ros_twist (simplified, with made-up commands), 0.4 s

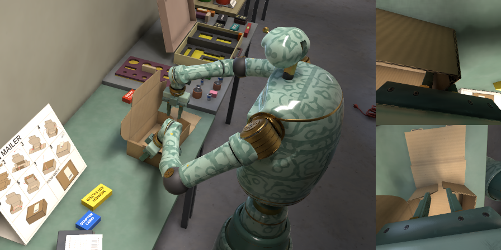R 518 -163 881, 2 -1 -100, -99 -11 -2, 39. L 521 97 829, 51 1 -86, 1 100 2, 20. Base. Camera -121 1382 2115, 27 -74 -61, -90 -42 11

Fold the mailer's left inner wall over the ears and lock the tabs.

right_twist: {linear: {x: 0.000, y: 0.000, z: 0.000}, angular: {x: 0.00, y: 0.00, z: 0.00}}
right_gripper: {position: 0.040}
left_twist: {linear: {x: 0.000, y: 0.001, z: -0.002}, angular: {x: -0.01, y: 0.00, z: -0.01}}
left_gripper: {position: 0.008}
cmd_vel: {linear: {x: 0.000, y: 0.000}, angular: {z: 0.000}}
